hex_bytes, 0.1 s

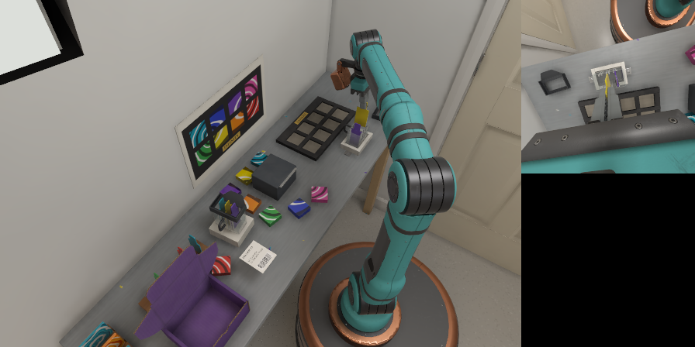R 313 882 1029, 12 99 -8, -58 0 -81, 2. Base. Camera 1073, -4 77 64, 100 5 0

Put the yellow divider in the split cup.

7F780283C800800800FFB800800800
